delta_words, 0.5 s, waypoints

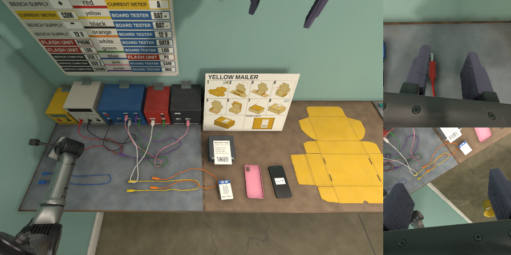R 172 180 355, 0 100 0, 90 0 -43, 94. L -633 748 296, -83 53 19, 22 0 97, 40. Base. Camera 823, 0 88 48, 100 0 0

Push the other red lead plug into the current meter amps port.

R right 0 L left 4 down 14 near 14 ccw 9 B500500500
